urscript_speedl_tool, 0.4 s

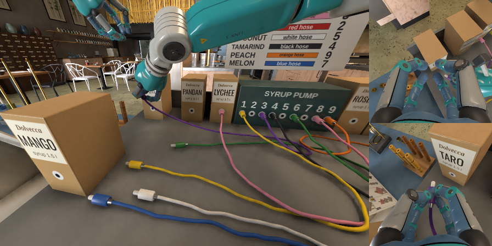R -131 109 417, -51 64 58, 68 71 -19, 6, tips 0 0 119, 7 0 121, 0 19 122, -14 0 121. L -180 -52 459, 41 69 60, 90 -43 -11, 22, tips 0 20 122, 15 0 122, 0 -15 122, -15 0 121. Base. Head -9 28. Camera 245, 0 46 89, 100 0 0

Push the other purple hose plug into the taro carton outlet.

speedl(in_tool([-0.016, 0.034, 0.042, 0.02, 0.44, 0.55]), a=5) # right
rq_move(255) # right
set_thumb([0.000, 0.000, 0.000]) # right
set_index([0.000, 0.000, 0.000]) # right
set_middle([0.002, 0.000, 0.000]) # right
set_ring([0.000, 0.002, 0.000]) # right
speedl(in_tool([0.009, 0.026, 0.192, -0.27, 0.08, -0.14]), a=5) # left
rq_move(202) # left
set_thumb([0.000, 0.010, 0.010]) # left
set_index([0.027, 0.000, 0.012]) # left
set_middle([0.000, -0.027, 0.012]) # left
set_ring([-0.024, 0.000, 0.012]) # left
set_base([0.000, 0.000, 0.000])
set_head([0.00, 0.00])
